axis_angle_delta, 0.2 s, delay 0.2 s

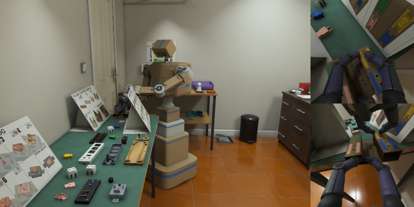R 505 20 18, 74 63 -25, 60 -78 -19, 0, tips 0 -6 145, 0 8 145. L 615 38 48, 68 20 -70, 28 -96 0, 11, tips 0 14 146, 0 -14 147. Base. Camera 1580 1736 587, -61 -75 -24, -78 63 0

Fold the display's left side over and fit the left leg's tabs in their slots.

right position: 0.0 0.1 -0.1; rotation: 0.61 0.80 0.00 1.9; gripper: 0.0; thumb: 0.0 2.2 -1.3; index: 0.0 -3.5 -2.4
left position: -0.1 0.2 -0.4; rotation: 0.60 0.79 0.13 0.7; gripper: 1.0; thumb: 0.0 -0.1 0.0; index: 0.0 0.0 0.0
base: 0.0 0.0 0.0
